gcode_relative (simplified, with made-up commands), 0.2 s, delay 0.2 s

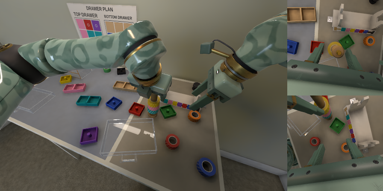R 511 -120 132, 10 38 -92, 96 -28 -1, 61. L 527 15 119, 40 -14 -91, -34 -94 0, 60. Base. Head 8 45. Camera 247 11 389, 70 10 -70, 14 -99 0

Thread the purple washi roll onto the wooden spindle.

T2 G91 G1 X7.4 Y5.7 Z39.9
